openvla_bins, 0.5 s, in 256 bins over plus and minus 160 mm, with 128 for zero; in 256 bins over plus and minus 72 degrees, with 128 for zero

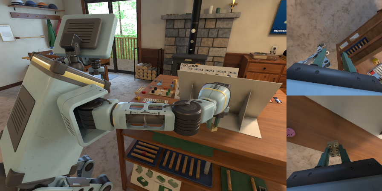R 369 162 770, 2 90 43, 99 -9 14, 31. L -353 -100 1131, 0 90 43, 98 -9 19, 50. Base. Camera 540, 0 -90 -43

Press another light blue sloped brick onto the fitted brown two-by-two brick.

67 105 128 128 72 102 1 128 128 128 128 128 128 117 128 128 128
